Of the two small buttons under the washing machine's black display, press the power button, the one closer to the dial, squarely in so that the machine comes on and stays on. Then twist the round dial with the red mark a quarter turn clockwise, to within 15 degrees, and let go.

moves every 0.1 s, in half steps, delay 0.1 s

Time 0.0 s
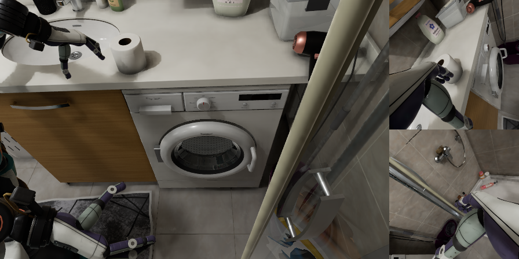C552 R464619292568536563553535423093t515490622i521603619m504605623r487605619l472601598e399632213 L410619406500600500428500431093t515510622i521397619m504395623r487394619l472398598e330602434

hold
Rt507504501i500503499m500501500
Rt534523501i501509496m500510498r500504498
Rt556553489i503523487m500522492r498514493l497504497
Rt553579469i505530479m500532485r497523486l494509493
Rt518589454i505527478m501531481r496529478l491515487
Rt487569459l491515485
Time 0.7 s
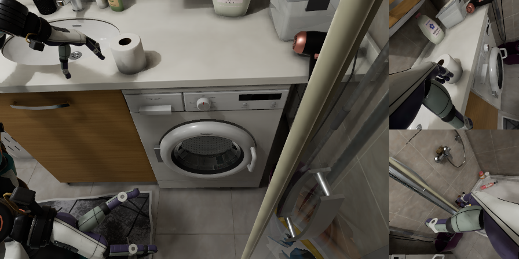C552 R464619292568536563553535423066t577549606i525629604m504631613r485623610l468608595e399632213 L410619406500600500428500431093t515510622i521397619m504395623r487394619l472398598e330602434

Rt480537478i501503497m500510491l495507493
Rt487511496i498495505m500505495r499506494
Rt495493506i493474521m499485511r499494506l499499501
Rt491478512i491444527m499435521r501459522l501481514
Rt480464510i493425519m501404502r506410510l509443516
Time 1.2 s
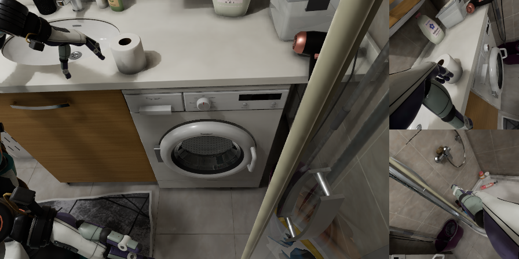C552 R464619292568536563553535423019t559598580i523625608m504639608r483637598l461617585e399632213 L410619406500600500428500431093t515510622i521397619m504395623r487394619l472398598e330602434

Rt469456500i497439507m502409474r508404480l517423496
Rt472464495r506433467l516436478
Rt482477494m500483480l514467473
Rt492491496i500498500m501495491
Rt497498497i500497499r501497492l502496493
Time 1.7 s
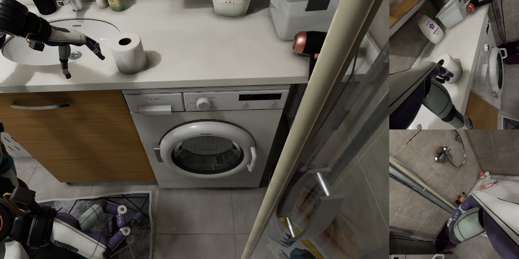C552 R464619292568536563553535423000t524547583i517555621m506538591r491534585l479535578e399632213 L410619406500600500428500431093t515510622i521397619m504395623r487394619l472398598e330602434

R505500505495502505500t498498498i500497499l501498495
R515504515488504512500t498498498i500495499l501499495
R531510533481504518500
R544518549478502522500
R556532561480498522500
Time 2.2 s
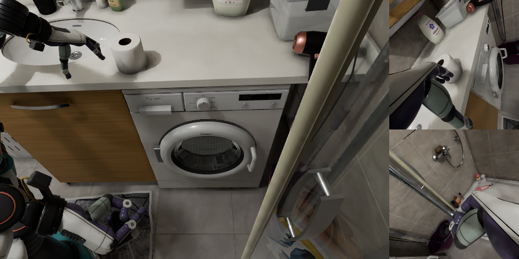C552 R468621297565550557548532418000t522545580i518550619m506536587r491532579l480532571e407617220 L410619406500600500428500431093t515510622i521397619m504395623r487394619l472398598e330602434

R564544569487490519500
R564552571498484511500 L500498498
R564556569507478503500
R562558568513474495500
R560562570519472492500
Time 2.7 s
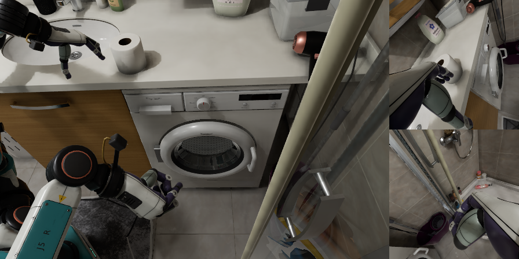C552 R483633314553560560552532421000t522545580i518550619m506536587r491532578l480532571e422612229 L410619406500600500428500431093t515510622i521397619m504395623r487394619l472398598e330602434

R558562570522472490500
R558562570524470487500
R556562573522472488500
R555562575522474488500
R548554572519478490500
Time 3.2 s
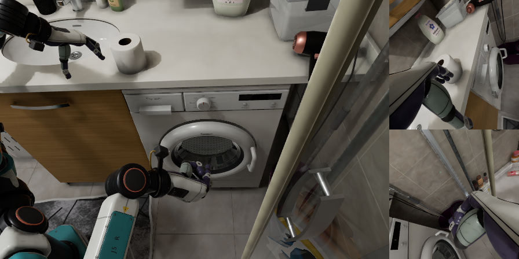C552 R499650334539544581573540444000t522545580i518550619m506536587r491532578l480532571e440632232 L410619405500600500428500431093t515510622i521397619m504395623r487394619l472398598e330602434

R540542562513484493500
R537536554509490494500e550652558
R540538562507494497500e543634577
R545540579504496501500e543614600 L498498500
R548544591499502506500e543590622
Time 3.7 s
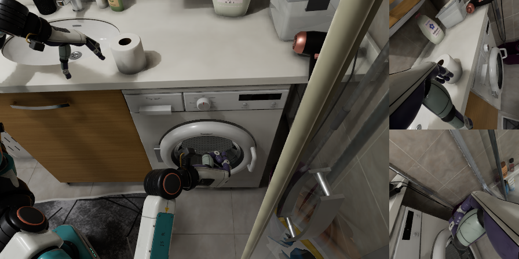C552 R512663353528532590582542460000t522545580i518550619m506536587r491532578l480532571e457674252 L410619405500600500428500431093t515510622i521397619m504395623r487394619l472398598e330603434

R546538593492510512500
R544530595489514516500
R543526600486518521500
R544524602486520523500
R543520600490518522500e512474642
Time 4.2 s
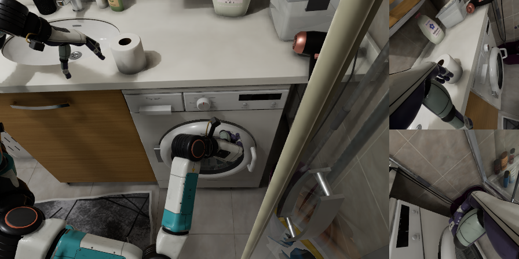C552 R525674379531545584570549448000t522545580i518550619m506536587r491532578l480532571e466682292 L410619406500600500428500431093t515510622i521397619m504395623r487394619l472398598e330602434

R536518583497512517500e504472607
R527512558502506512500
R516508534503502506500
R507502515
hold
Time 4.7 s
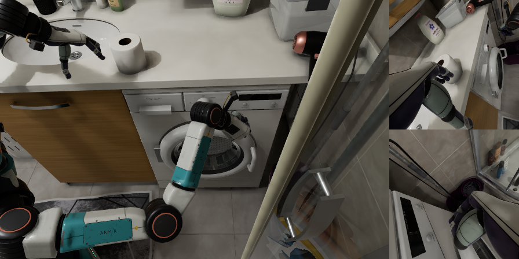C552 R533678396531551581560555442000t522545580i518550619m506536587r491532578l480532571e466678309 L410619406500600500428500431093t515510622i521397619m504395623r487394619l472398598e330602434

hold
hold
hold
R501498496
R501496494
R501496494
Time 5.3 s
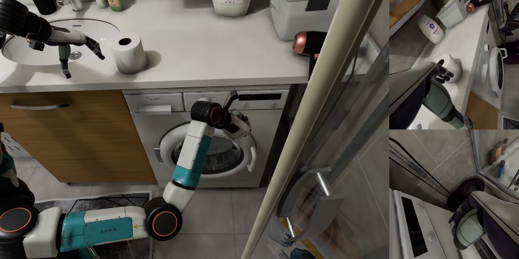C552 R533678396531550581560555442000t522545580i518550619m506536587r491532578l480532571e466678310 L410619406500600500428500431093t515510622i521397619m504395623r487394619l472398598e330602434

hold
hold
hold
R502502522513498506500
R504506544525498512500
R504508554529500513500
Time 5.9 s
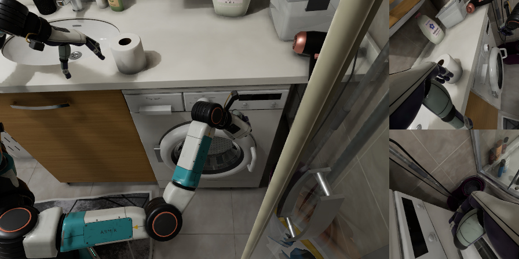C552 R533678398530548583559559445000t522545580i518550619m506536587r491532578l480532571e466678310 L410619406500600500428500431093t515510622i521397619m504395623r487394619l472398598e330602434

R501504551527500511500
R499500539517498505500
R499496529
R502498522500500500500
R501500518
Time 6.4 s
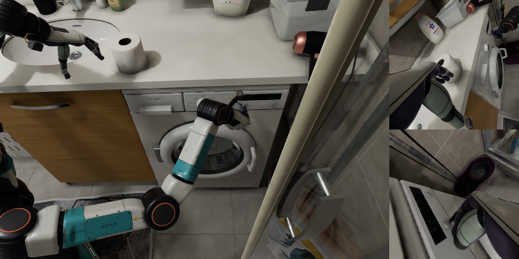C552 R534679410526534590555572457000t522545580i518550619m506536587r491532578l480532571e463679318 L410619405500600500428500431093t515510622i521397619m504395623r487394619l472398598e330602433

R501498508
hold
hold
hold
R493498487
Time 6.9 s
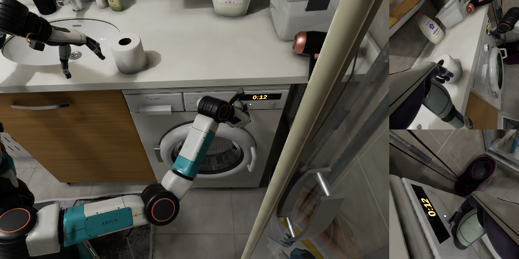C552 R534679412526535590554572457000t522545580i518550619m506536587r491532578l480532571e463678320 L410619406500600500428500431093t515510622i521397619m504395623r487394619l472398598e330602434

R487498466502498498500
R473496444504494491500e506536424
R456496437509490482500e502548400
R446496449512486475500e494548401
R445496468513482473500
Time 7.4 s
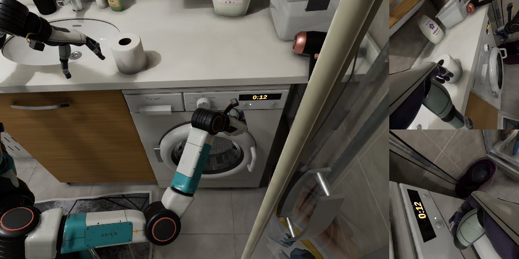C552 R527678400525528593563568463000t522545580i518550619m506536587r491532578l480532571e463688301 L410619406500600500428499431093t515510622i521397619m504395623r487394619l472398598e330602434

R445494480513482473500
R444496486513482473500
R441494491513482471500
R442494495513482471500
R439494499513482473500
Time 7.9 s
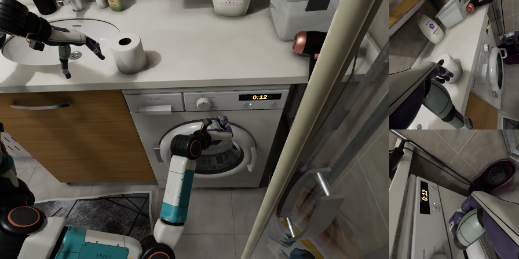C552 R511676396514511598584552482000t522545580i518550619m506536587r491532578l480532571e458697285 L410619406500600500428499431093t515510622i521397619m504395623r487394619l472398598e330602434

R438494504513482473500e481522463
R444494506512486477500e485518472
R456496506509490484500e487516484
R476498502504494491500e491510494
R492498501
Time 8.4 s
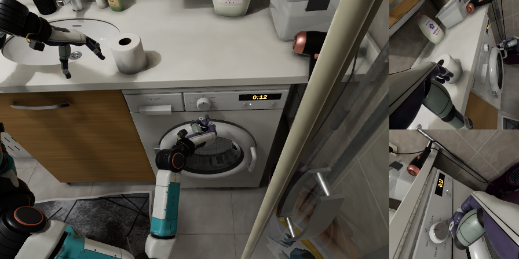C552 R497675397503500600594535498000t522545580i518550619m506536587r491532578l480532571e454702279 L410619406500600500428499431093t515510622i521397619m504395623r487394619l472398598e330603434

hold
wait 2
R500498498
R500498500
hold
hold
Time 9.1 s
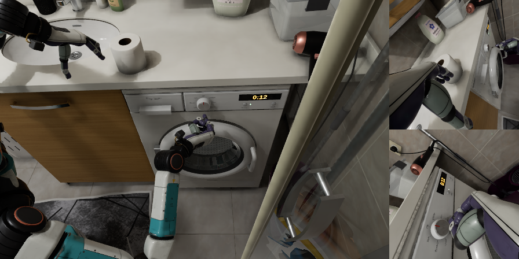C552 R497675397502500600594534498000t522545580i518550619m506536587r491532578l480532571e454702279 L410619406500600500428500431093t515510622i521397619m504395623r487394619l472398598e330602434

R498500500
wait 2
Rt499500502i500503501
Rt498498513i499516504m499506511
Rt496480535i500535504m499520526
Rt495458540i504543501m499550535l501500500
Rt495447528i506537497m501560525
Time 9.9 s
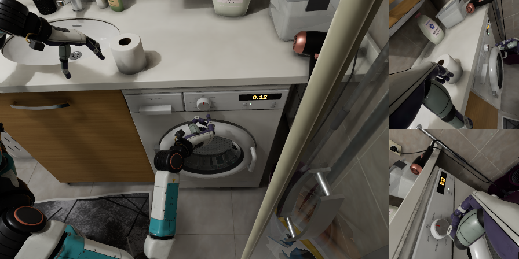C552 R497675398502500600594535498022t518531611i518580623m505555612r491532578l481532571e454702279 L410619406500600500428500431093t515510622i521397619m504395623r487394619l472398598e330602434

Rt498464511i506523495m501543511l502500500
Rt499479501m501527501
hold
hold
R500498522t499504499i500496501m500494499
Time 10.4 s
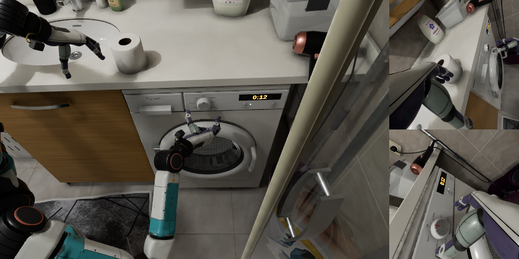C552 R497675398502500600594535498093t515490622i524603619m506604623r491532578l482532571e454702279 L410619406500600500428500431093t515510622i521397619m504395623r487394619l472398598e330602434

R500498543t500509499i500493502m500489499
R499498549t500511500i500490503m500489500
R499498539t500511500m500491500
R499498529t500511500i500494501m500491500
R500500520t500511500i500493501m501489500
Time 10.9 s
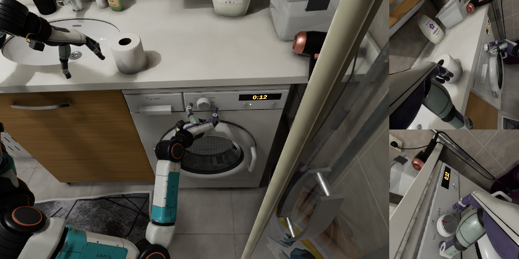C552 R497675408502500600594534498072t515504622i523593622m506590623r491532579l482532571e454704291 L410619406500600500428500431093t515510622i521397619m504395623r487394619l472398598e330602434

R500498512t500509500i500491501m501489500
R499498506t500507500i500489501m500489500
Rt500505500i500489500m500489500
Rt500505500i500489500m500495500
R500498500t500505500i500491500m500501500
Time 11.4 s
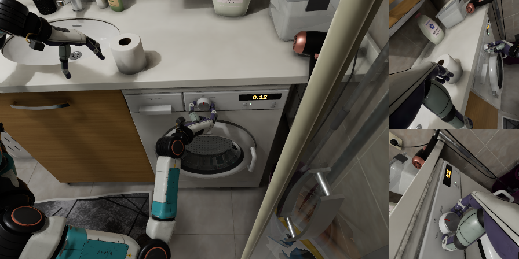C552 R497675410502500600594534498047t515516622i524578623m507577623r491532579l482532571e454704293 L410619406500600500428500431093t515510622i521397619m504395623r487394619l472398598e330602434

Rt500506500i501500500
Rt500500499i500498500m500496499r500500499
R498498502501500504500t501508498i499493499m500490498r500499496l501500498
R500498502501500528500t502516496i498487498m499486497l502499496e509486506
R498498500501500557500t502519496i499487498m499487497r500499496
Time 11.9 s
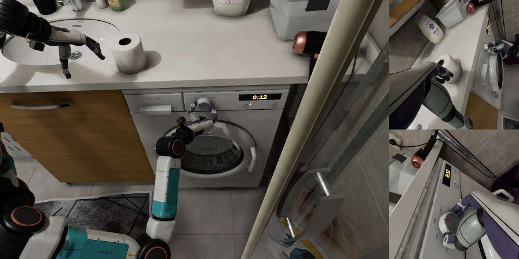C552 R497675410502500600592538498044t515517622i524576623m507576623r492531577l482532569e454704293 L410619406500600500428500431093t515510622i521397619m504395623r487394619l472398598e330602434

R498498500501500581500t502521495i499486498m499487497r500499496l502499496
R498498500502498595500m500487497r500499496l501499496
R498496500502498599500t502521495r500499496l501499496e516474542
R498496500502500599500t502522495r500499496l501499496
R498496500502500597500r500499496l501500497
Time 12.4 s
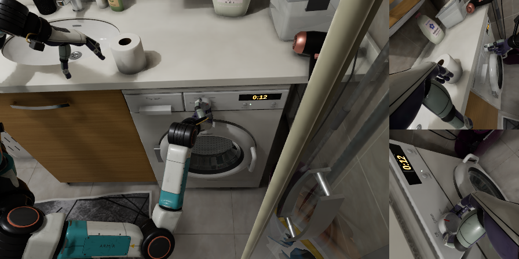C552 R497675410502500600535594500042t515517622i524575623m506575623r492530572l483530563e458698301 L410619406500600500428499431093t515510622i521397619m504395623r487394619l472398598e330603434

R498496500501498591500
R500496500502498575500r500499496l501500498
R500496500502500555500
R500496500499500529500r500499496l500501498
R500498500500500508500
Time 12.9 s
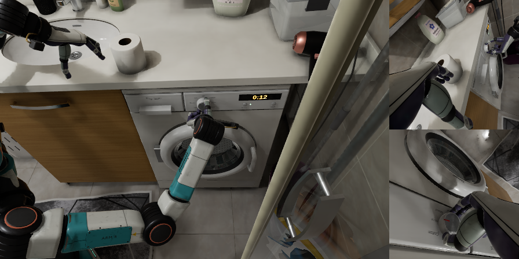C552 R497675410502500600466594500042t516517622i524575623m506575623r492528567l484530559e459694312 L410619406500600500428500431093t515510622i521397619m504395623r487394619l472398598e330603434

hold
Rr500500497l500501499
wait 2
Rt501511498i499493499m500494498r500501500
R500498498t501500500i500501500m500501500r500500501
Rt500499500
R499498494
R500498488t500499500i500501500m500501500
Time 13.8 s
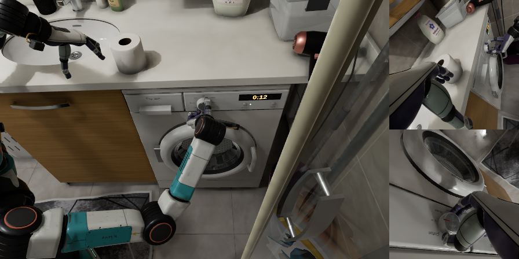C552 R497675410502500600466594501046t516516622i524577623m506577623r492528565l483531557e459694312 L410619406500600500428500431093t515510622i521397619m504395623r487394619l472398598e330603434

R500498478t500499500
R499500460501500494500t500495500i500505500m500505500r500500501l500500501
R498500443499500486500t500492500i500508500m500509500r499501506l500500507
R497498431499500476500t499490500i500510500m500511500l500500506
R497498429500500467500t499489500i500511499m500512499r500500506l500500509
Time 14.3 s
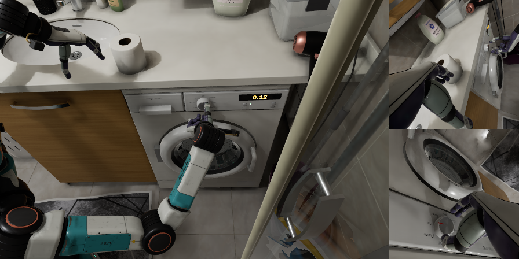C552 R497675400502500600473596501058t516510622i524583623m506583623r492528569l483531560e459697301 L410619406500600500428499431093t515510622i521397619m504395623r487394619l472398598e330603434

R498500433500500465500t499489500i500511498m500511499r500502505l500500504
R499498441498500466500t500489500i500511498m500511500r500502505
R499498453498500470500t500489500i500510497m500511500r499502504l500501502
R500498467499498476500t500491500i500509498m500510500l500501505
R499500484
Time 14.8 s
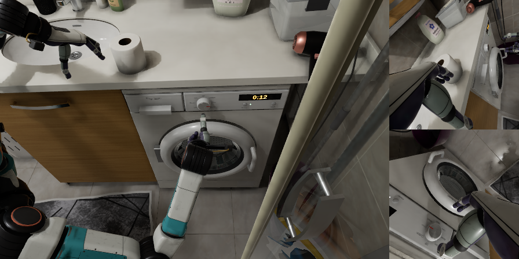C552 R496675384502500600503600500091t515494622i524600620m506600623r491531577l483531566e456700285 L410619406500600500428499431093t515510622i521397619m504395623r487394619l472398598e330603434

R499498496501500496500l500501502
Rl500501502
R500498500500500500500
hold
hold
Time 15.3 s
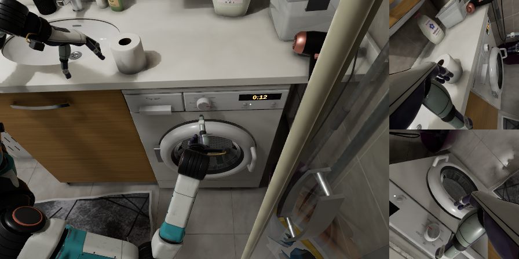C552 R496675383502500600507600500093t515490622i524604619m506605623r491531578l482532569e456700284 L410619406500600500428499431093t515510622i521397619m504395623r487394619l472398598e330603434

Rl500500501
hold
hold
hold
hold
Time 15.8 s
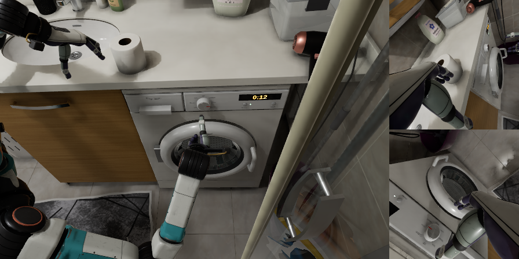C552 R496675383502500600507600500093t515490622i524604619m506605623r491531578l482532570e456700284 L410619406500600500428500431093t515510622i521397619m504395623r487394619l472398598e330603434

done
